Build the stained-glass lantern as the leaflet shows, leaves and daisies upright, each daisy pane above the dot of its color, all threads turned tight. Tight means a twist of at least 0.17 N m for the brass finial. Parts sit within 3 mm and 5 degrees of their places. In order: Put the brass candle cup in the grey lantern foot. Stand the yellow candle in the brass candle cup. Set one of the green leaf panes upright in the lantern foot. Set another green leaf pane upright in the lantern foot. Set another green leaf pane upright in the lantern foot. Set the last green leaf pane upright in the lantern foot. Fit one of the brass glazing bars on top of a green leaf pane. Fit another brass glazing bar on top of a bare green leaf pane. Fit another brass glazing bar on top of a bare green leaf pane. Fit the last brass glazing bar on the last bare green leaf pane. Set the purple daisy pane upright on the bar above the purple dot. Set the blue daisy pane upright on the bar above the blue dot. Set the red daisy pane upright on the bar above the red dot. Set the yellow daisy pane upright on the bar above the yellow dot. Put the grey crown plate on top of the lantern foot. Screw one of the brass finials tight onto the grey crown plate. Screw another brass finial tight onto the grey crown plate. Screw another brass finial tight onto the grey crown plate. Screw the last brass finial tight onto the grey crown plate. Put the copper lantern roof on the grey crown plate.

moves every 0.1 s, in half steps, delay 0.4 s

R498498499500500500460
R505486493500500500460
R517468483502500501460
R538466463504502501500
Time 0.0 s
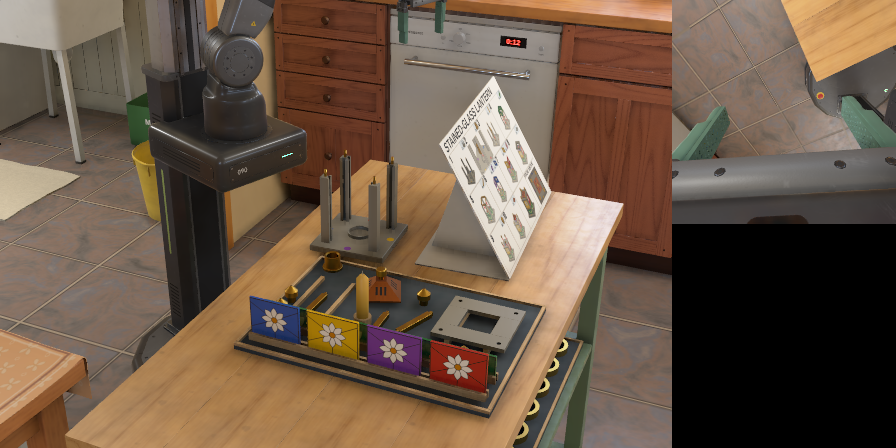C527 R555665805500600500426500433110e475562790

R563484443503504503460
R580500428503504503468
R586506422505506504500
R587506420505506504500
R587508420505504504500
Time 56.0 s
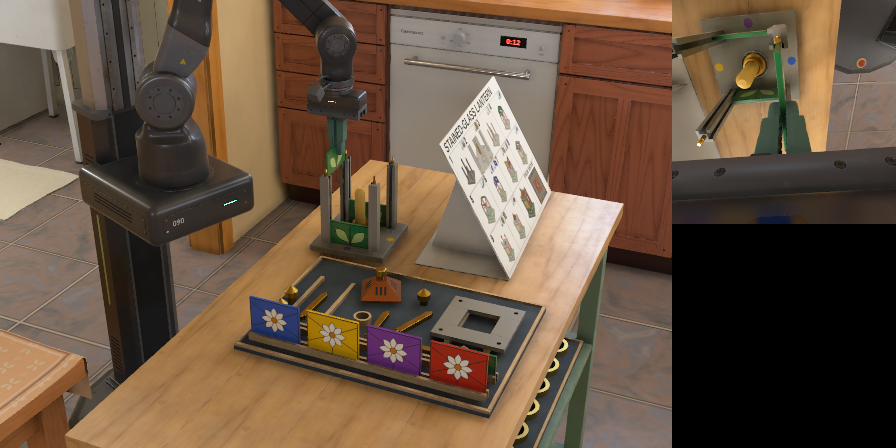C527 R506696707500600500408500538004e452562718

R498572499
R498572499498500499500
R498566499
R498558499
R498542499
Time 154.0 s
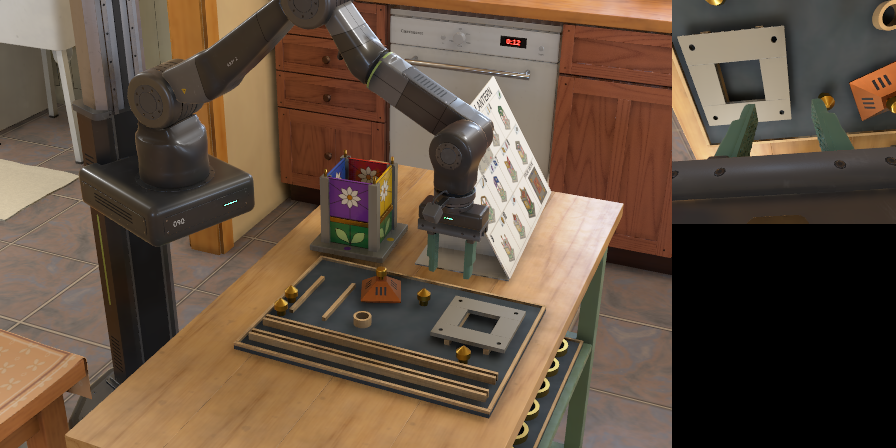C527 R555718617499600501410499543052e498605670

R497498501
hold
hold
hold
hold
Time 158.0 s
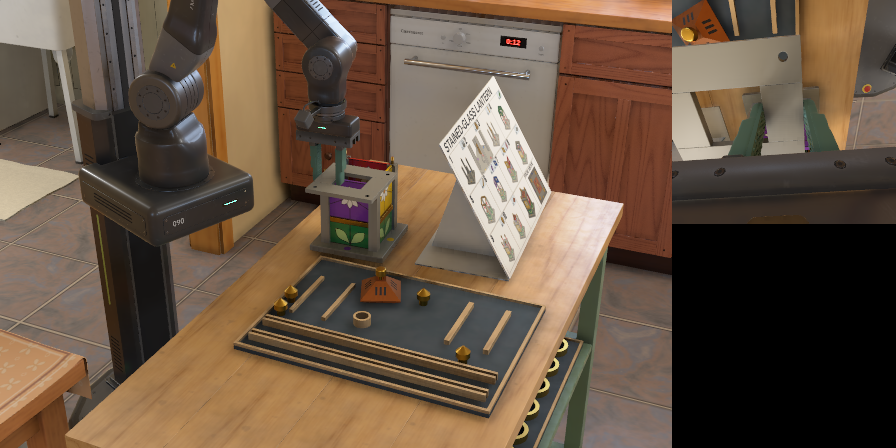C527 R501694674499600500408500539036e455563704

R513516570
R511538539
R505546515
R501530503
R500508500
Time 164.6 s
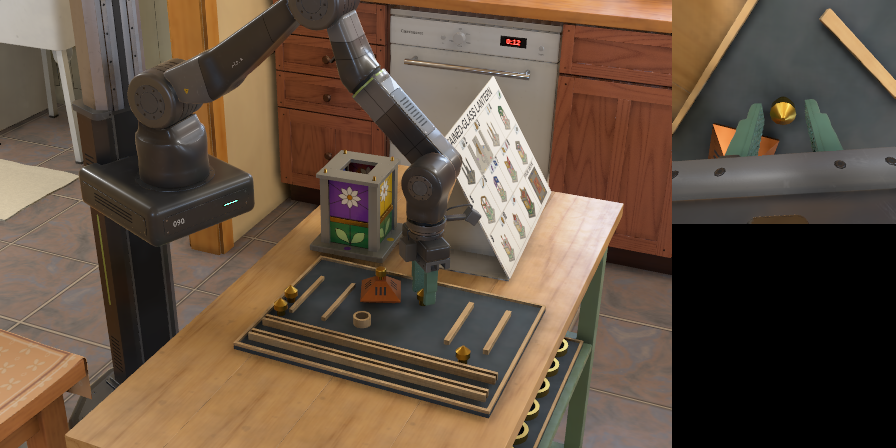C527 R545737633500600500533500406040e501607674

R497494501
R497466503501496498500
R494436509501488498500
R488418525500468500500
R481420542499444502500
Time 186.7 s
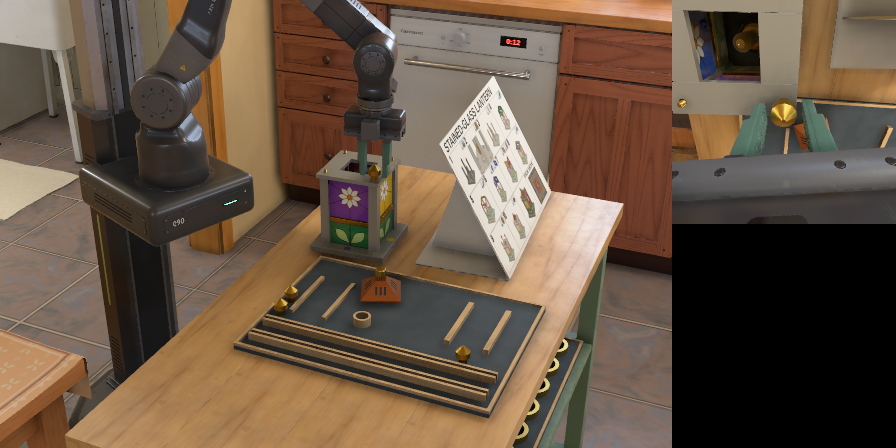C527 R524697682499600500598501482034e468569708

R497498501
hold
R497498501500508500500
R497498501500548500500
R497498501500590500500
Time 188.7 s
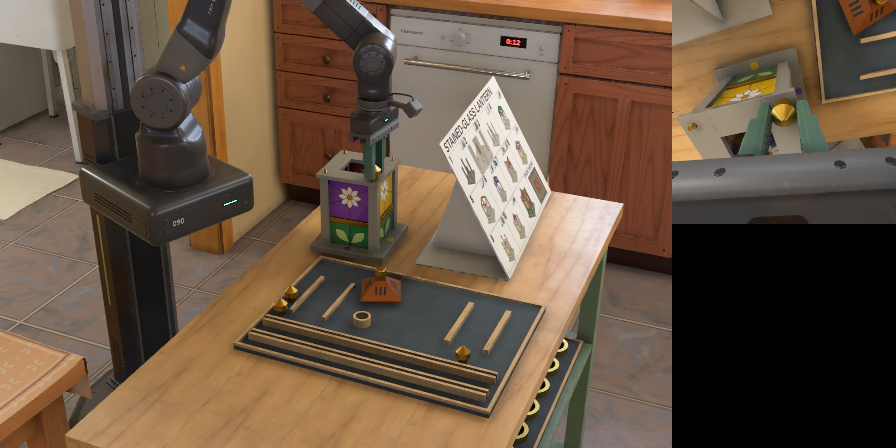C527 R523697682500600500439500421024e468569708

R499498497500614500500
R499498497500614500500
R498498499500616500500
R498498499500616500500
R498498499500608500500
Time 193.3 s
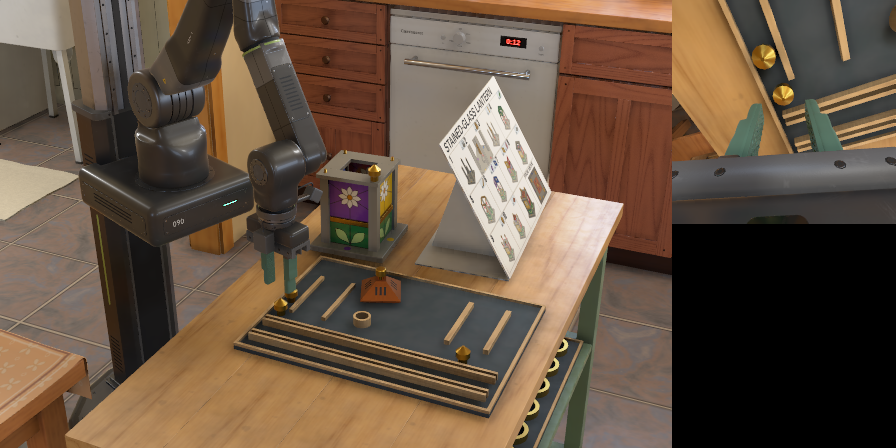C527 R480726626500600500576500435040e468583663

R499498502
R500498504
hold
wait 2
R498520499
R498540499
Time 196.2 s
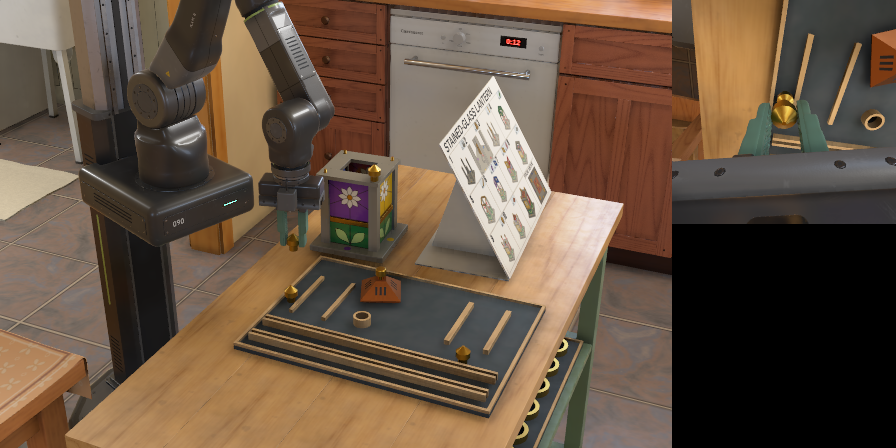C527 R486713647500600499599500489024e464572684

R528442599503420499500
R525448589503428499500
R520464570502442501500
R514480551500458500500
R510506530501476498500
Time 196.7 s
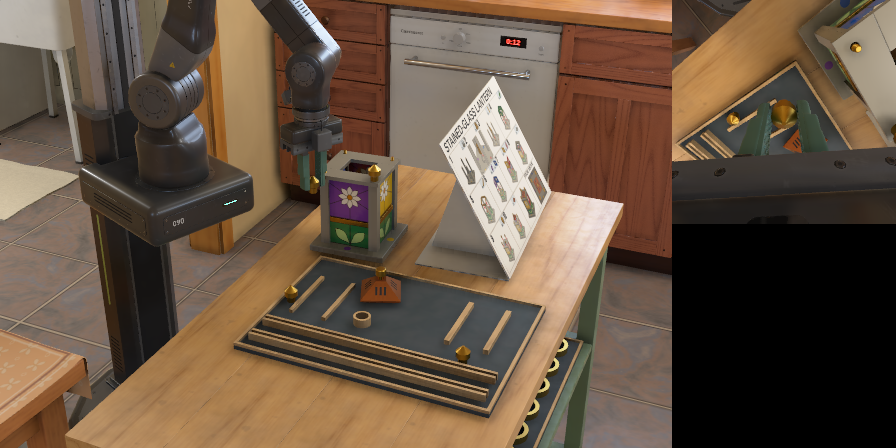C527 R495697675499600499577501563024e451562706

R504524512503490499500
R502522501
R501508498500500500500
hold
hold
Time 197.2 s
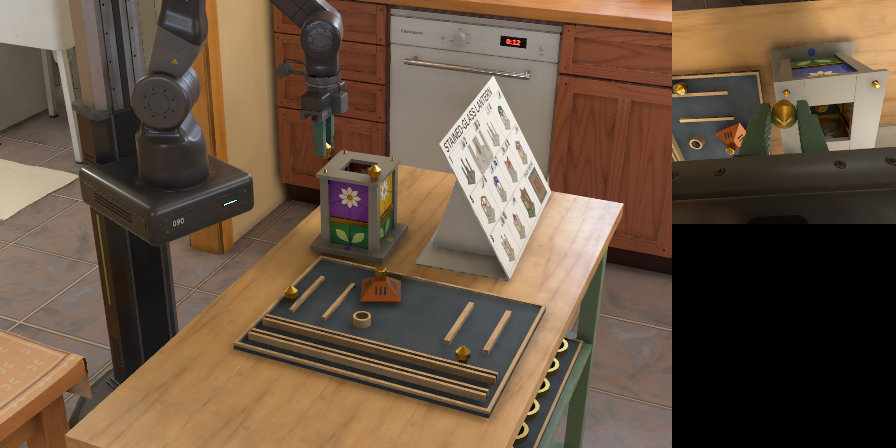C527 R499689692500600499540500592024e444560713

hold
hold
hold
hold
hold
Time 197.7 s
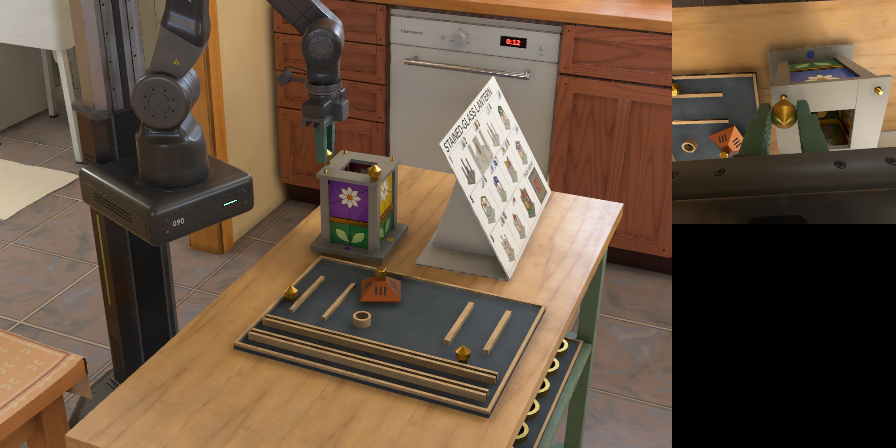C527 R500692692500600500539500592024e447561713

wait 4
R498508499
R496516499
R498518499
R498516499500508500500
R498510499500548500500
R500504500500592500500
R500500500500614500500
R500500500498618499500
R501500498500618500500
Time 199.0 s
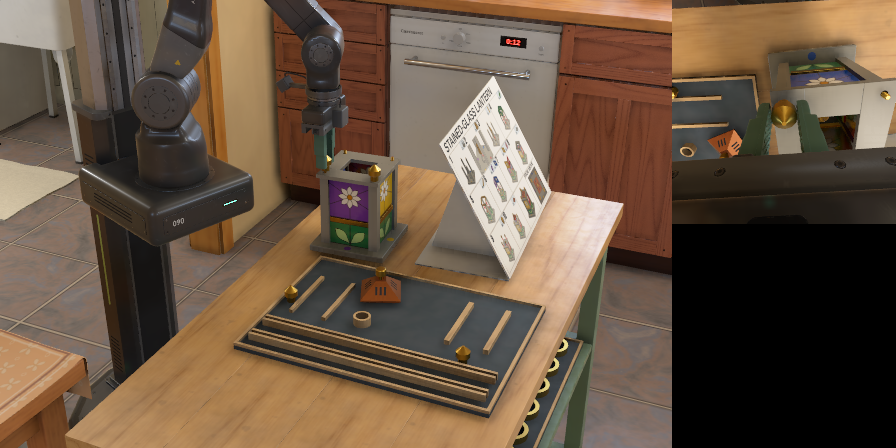C527 R499696692500600500541500591024e450562713

R501500498500618500500
R501500498500618500500
R501500498500618500500
R501500498500620500500
R501500498500620500500
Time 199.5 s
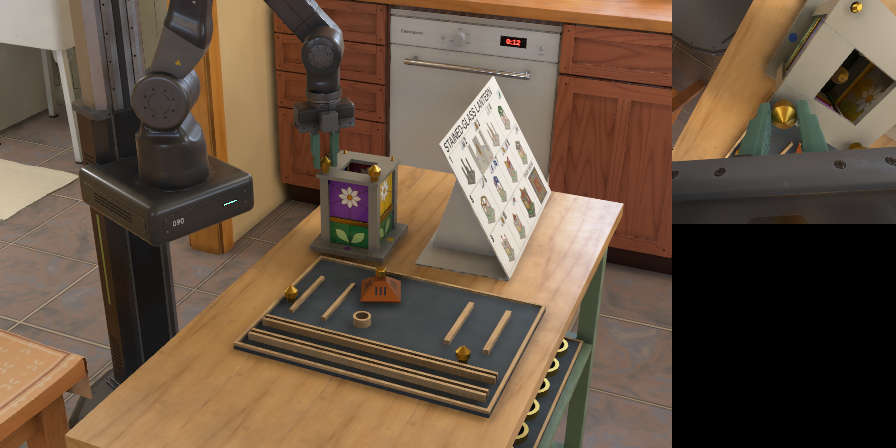C527 R500696692500600500599500517024e451562713

R501500498500618500500
R501500498500618500500
R501500498500618500500
R501500498500618500500
R501500498500618500500
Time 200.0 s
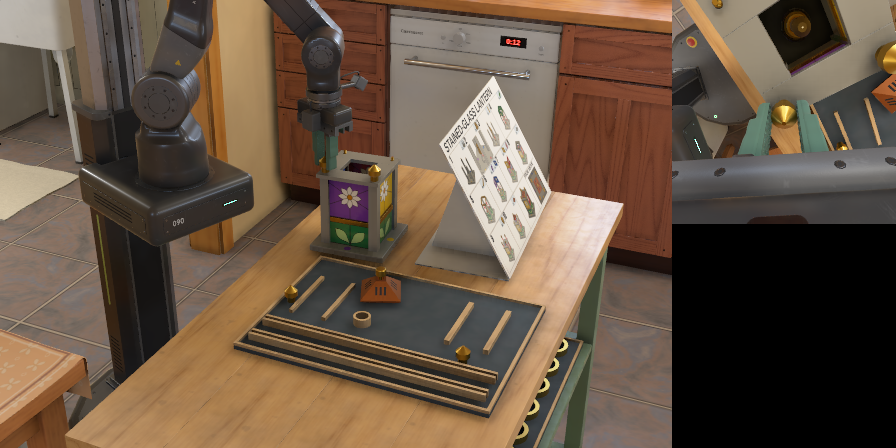C527 R500696692500600500559500419024e451562713

R499500497500620500500
R499500497500620500500
R499500497500618500500
R499500497500618500500
R499500497500618500500
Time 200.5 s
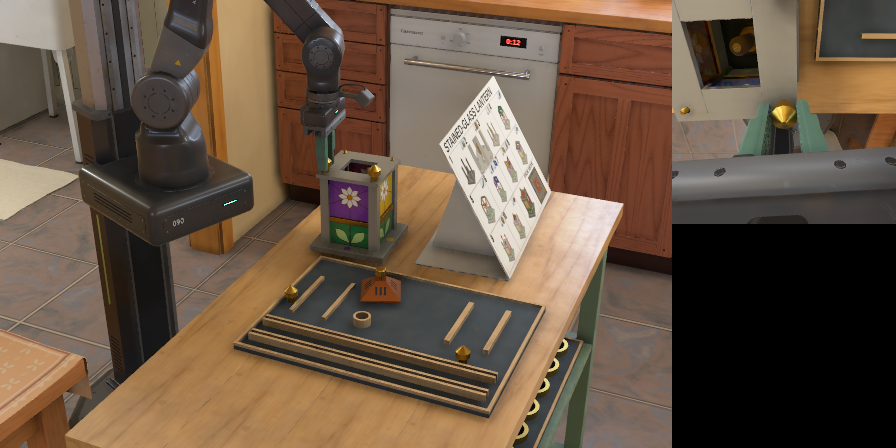C527 R500696692500600500455500410024e451562713

R499500497500618500500
R499500497500618500500
R498500499500620500500
R500500500500620500500
R500500500500618500500
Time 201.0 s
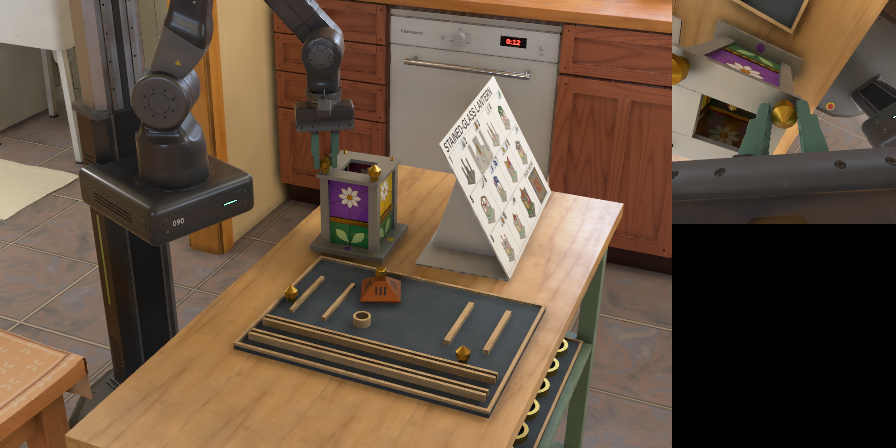C527 R500696692500600500400500499024e451562713

R500500500500610500500
R500500500500570500500
R501500498500526500500
hold
hold
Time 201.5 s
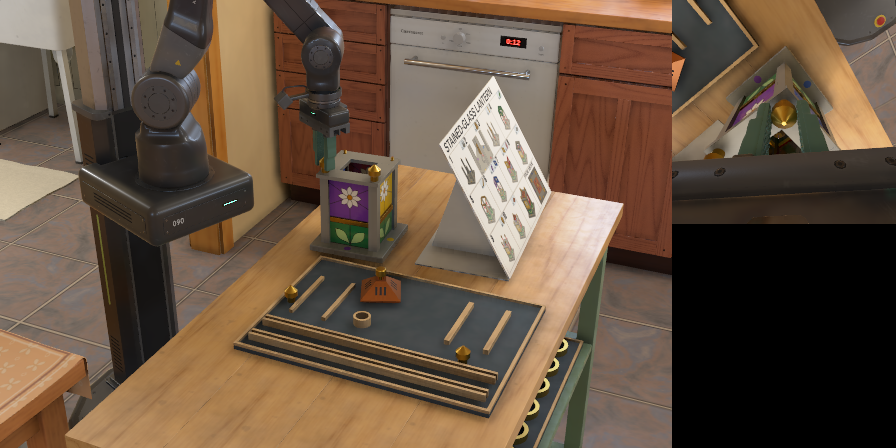C527 R499697692500600500454500589024e451562713

R501500498500498500510
hold
hold
hold
R498500499500492500500
R497498501500452500500
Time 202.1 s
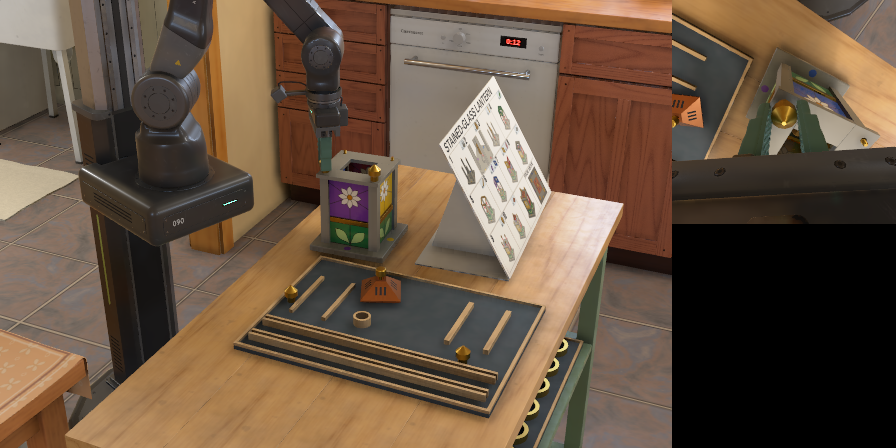C527 R499697692500600500484500599024e451562713

R499496502500408500500
R500498500500386500500
R498498499500384500500
R498500499500384500500
R498500499500382500500
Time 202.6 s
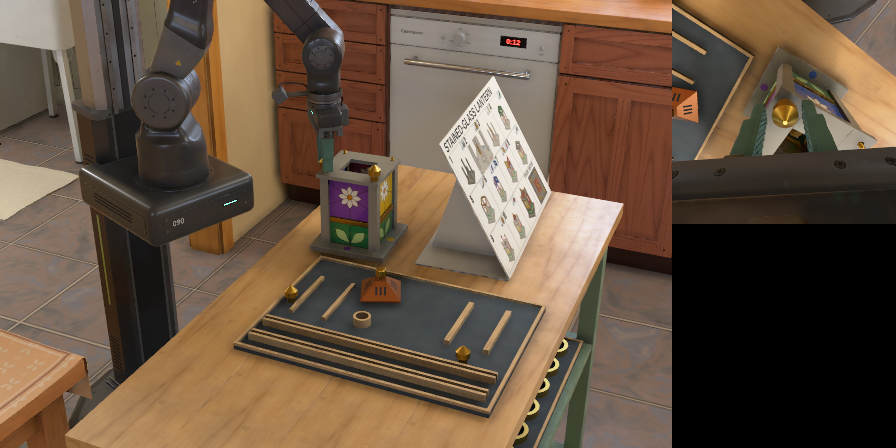C527 R500697692500600500470500595034e451562713

R498500499502382501500
R498498499502384501500
R500498500500384500500
R500500500500382500500
R498500499500382500500
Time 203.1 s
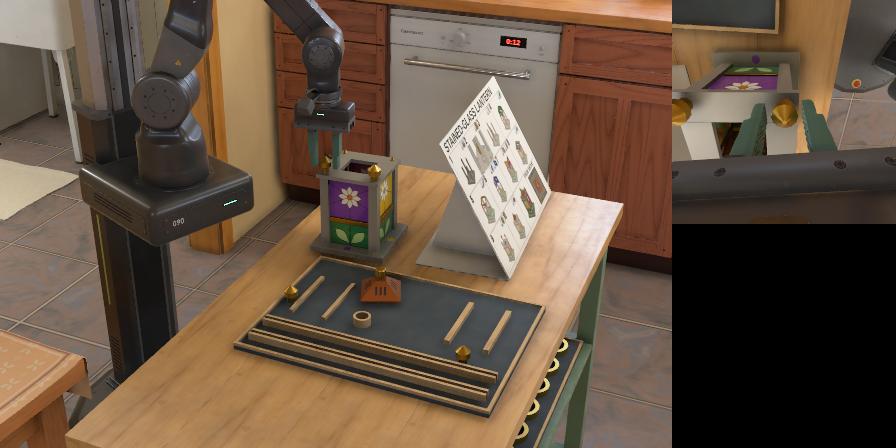C527 R500696692500600499402500519034e451562713

R498500499500384500500
R498498499500384500500
R498498499500382500500
R500500500500382500500
R500500500500384500500
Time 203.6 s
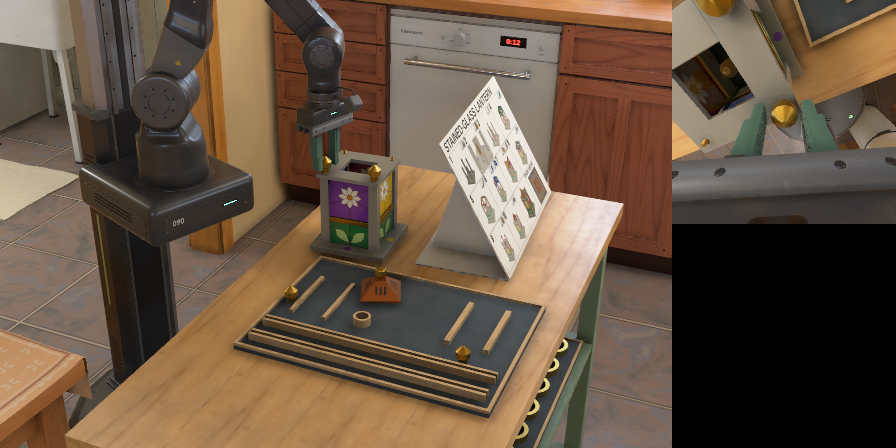C527 R500696692500600500438500422034e451562713

R498500499500384500500
R498498499500382500500
R498498499500382500500
R498500499500384500500
R498500499500384500500
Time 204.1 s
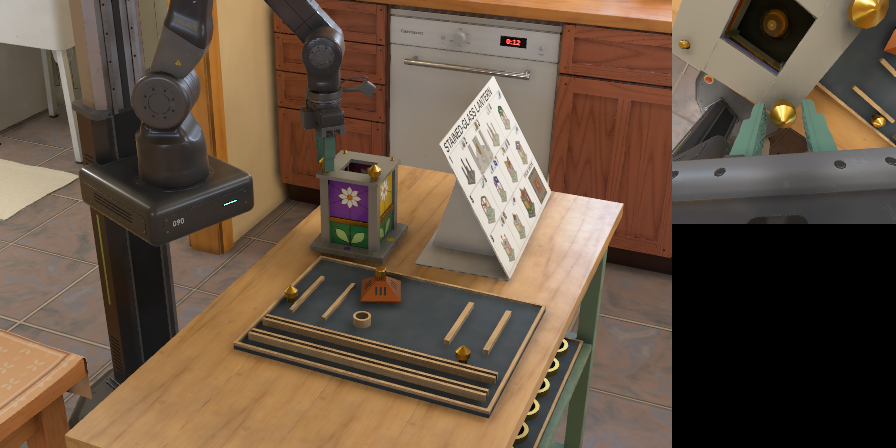C527 R500696692500600500540500408034e451562713

R500500500500390500466
R500498500500430500500
hold
R498500499
hold
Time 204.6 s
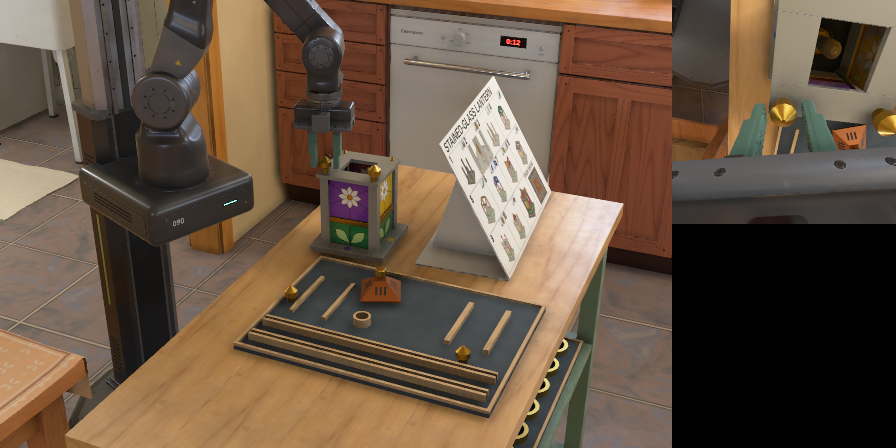C527 R500696692500600500600500493034e451562713

hold
R500500500500508500500
R500500500500548500500
R500500500501590498500
R500500500501610498500
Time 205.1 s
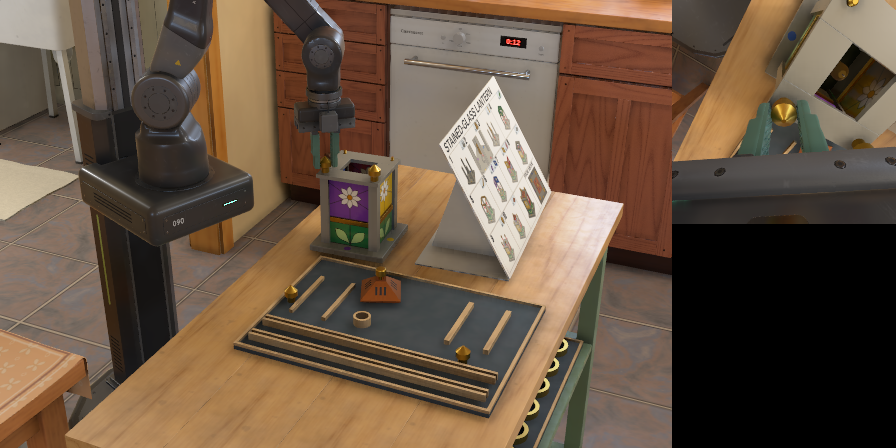C527 R500696692500600500597500523024e451562713

R500500500500614500500
R500500500500614500500
R500500500500614500500
R500500500500616500500
R500500500500616500500
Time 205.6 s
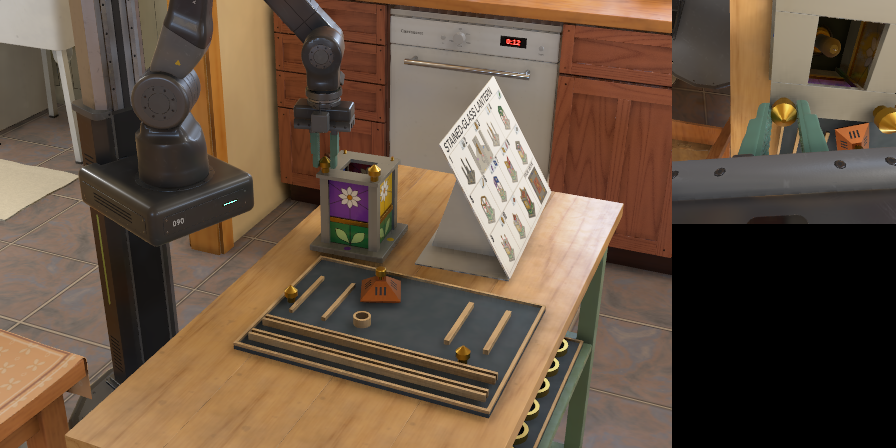C527 R500696692500600500595500469024e451562713

R501500498500614500500
R501500498500614500500
R501500498500616500500
R501500498500616500500
R501500498500614500500
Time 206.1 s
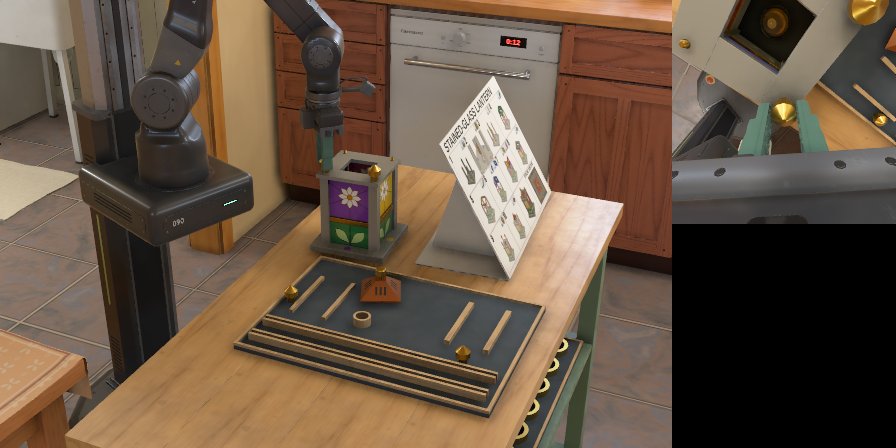C527 R499696692500600500519500402024e451562713

R501500498500614500500
R501500498500614500500
R501500498500616500500
R501500498500616500500
R499500497500614500500
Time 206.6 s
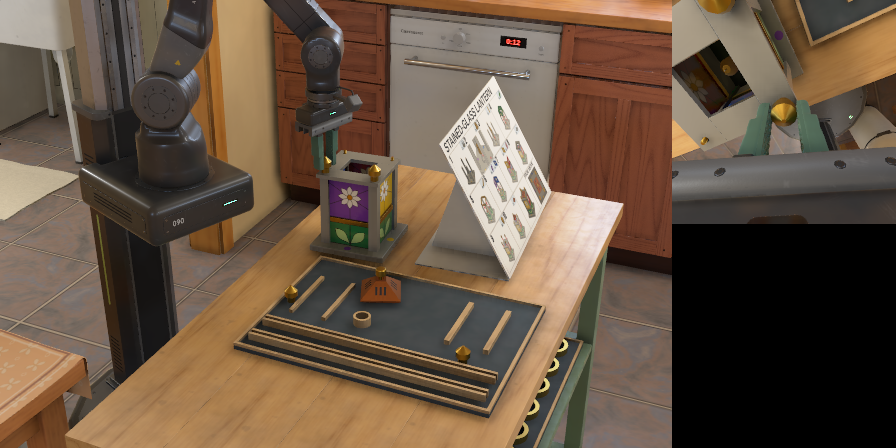C527 R499696692500600500423500436024e451562713

R499500497500614500500
R499500497499614502500
R499500497500616500500
R499500497500608500500
R499500497500568500500
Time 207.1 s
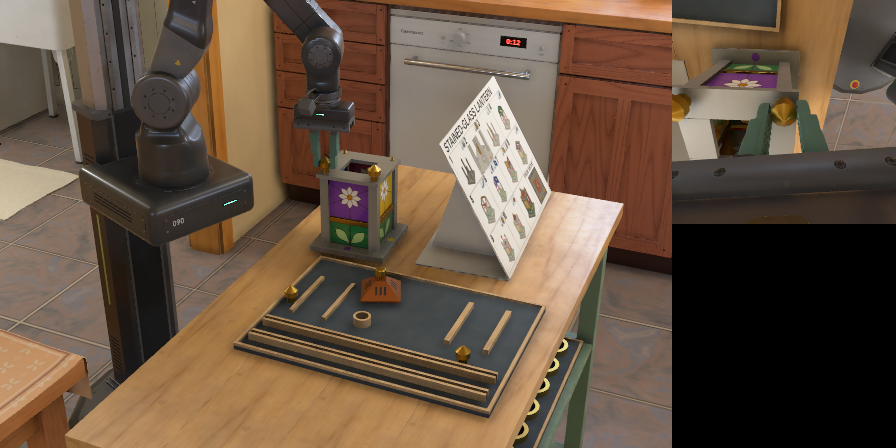C527 R500696692500600500407500536024e451562713

hold
hold
R498500499500500500500
hold
hold
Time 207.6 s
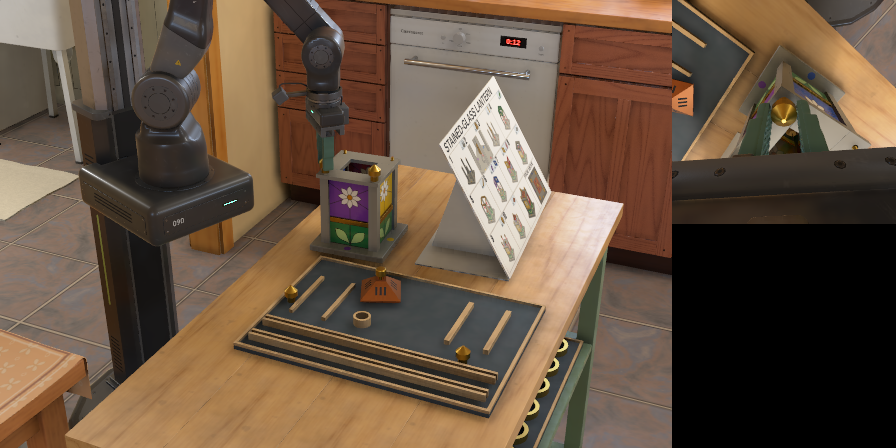C527 R500696692500600500473500596024e451562713

R498500499500498500510
hold
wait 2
R498500499500492500500
R498500499500452500500
R498498499500410500500
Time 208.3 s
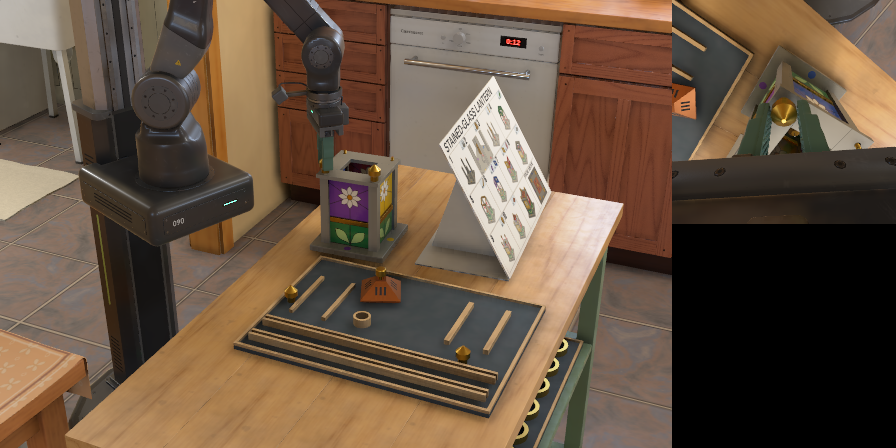C527 R500696692500600500475500597034e451562713

R498498499500388500500
R498500499500384500500
R500500500500382500500
R500500500500382500500
R498498499500382500500
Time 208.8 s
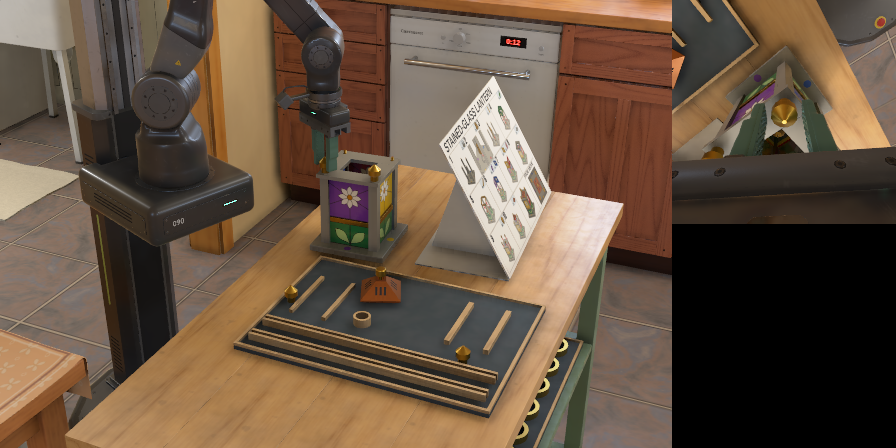C527 R500696692500600500435500576034e451562713

R498498499500384500500
R498500499500384500500
R498500499500384500500
R498500499500382500500
R500498500500382500500
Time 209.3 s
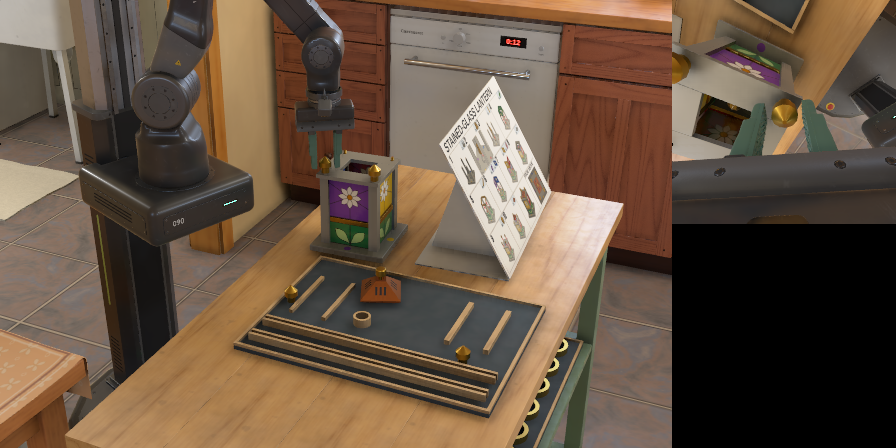C527 R500696692500600500403500477034e451562713

R500500500500384500500
R498500499500384500500
R498500499500382500500
R498498499500382500500
R498498499500384500500
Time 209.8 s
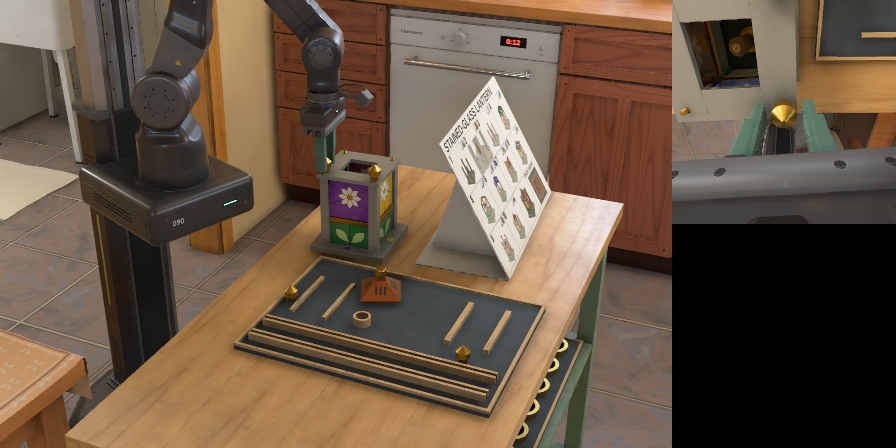C527 R500696692500600500475500403034e451562713

R498500499500384500500
R500500500500382500500
R500500500500382500500
R498498499500384500500
R498498499501392498466
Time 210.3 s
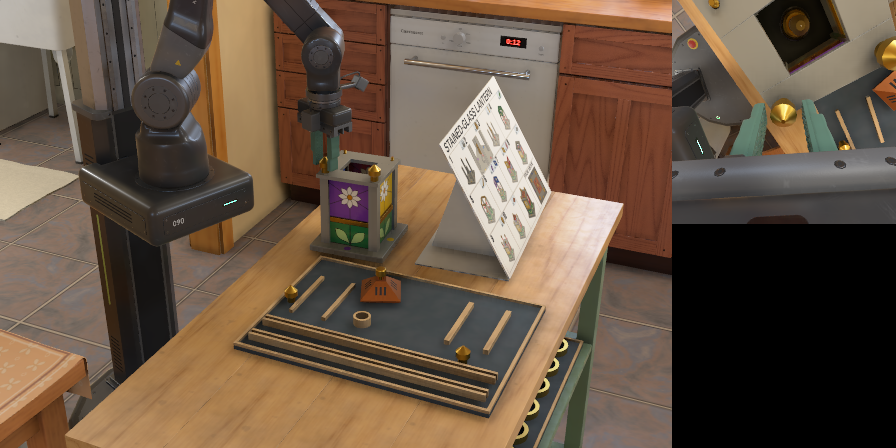C527 R500696692500600500574500432034e451562713

R498500499501430498500
hold
hold
hold
hold
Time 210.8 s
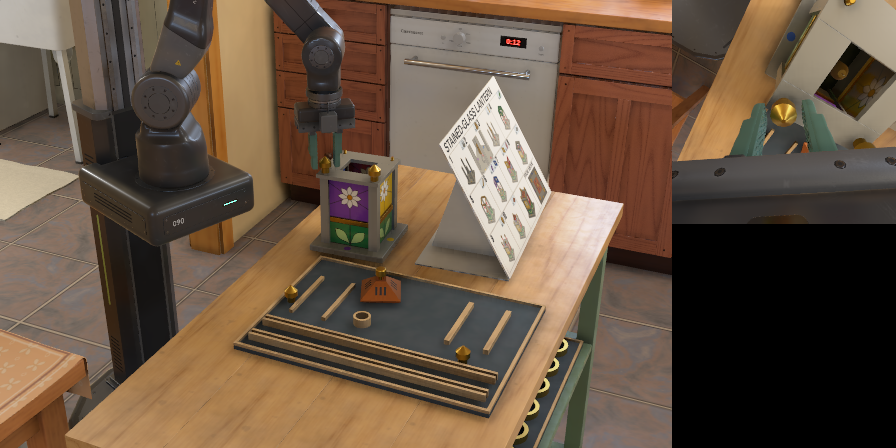C527 R500696692500600500596500528034e451562713

R500498500500508500500
R500498500500546500500
R500498500500590500500
R500498500500612500500
R500498500500614500500
R500498500500614500500
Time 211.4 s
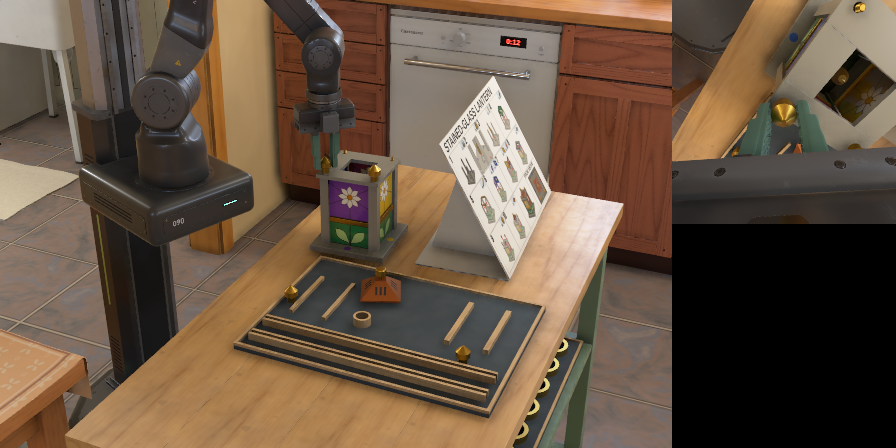C527 R500697692500600500596500526024e451562713

R500498500500616500500
R500498500500616500500
R500498500500614500500
R500498500500614500500
R501498498500616500500
